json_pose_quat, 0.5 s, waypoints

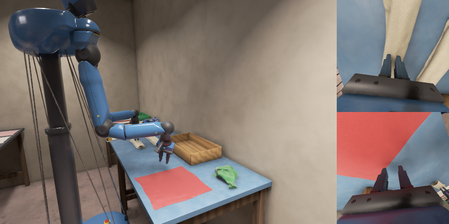R 425 -254 83, 1 34 -94, -76 61 22, 30. L 392 336 46, 1 0 -100, 100 4 1, 14. Base. Camera 83 -1223 541, 36 92 -17, 93 -37 -4
{"right": {"position": [0.425, -0.254, 0.083], "rotation": [0.075, -0.414, 0.893, 0.156], "gripper": 0.030}, "left": {"position": [0.392, 0.336, 0.046], "rotation": [0.002, 0.692, 0.721, 0.002], "gripper": 0.014}, "base": [0.000, 0.000, 0.000]}

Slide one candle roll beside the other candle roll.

{"right": {"position": [0.426, -0.254, 0.083]}, "left": {"position": [0.385, 0.335, 0.044], "rotation": [0.001, 0.692, 0.722, 0.000]}}
